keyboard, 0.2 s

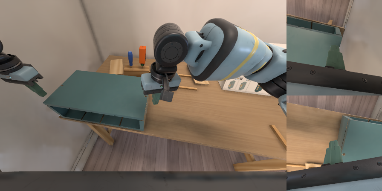R 48 299 224, -5 100 1, -97 -4 -22, 0. L -430 304 268, 0 100 0, -98 0 18, 0. Base. Head 0 50. Camera 491, 0 77 64, 100 0 0

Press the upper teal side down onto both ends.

R> a29 f2 s12 k1 e11 l1 L> a1 f1
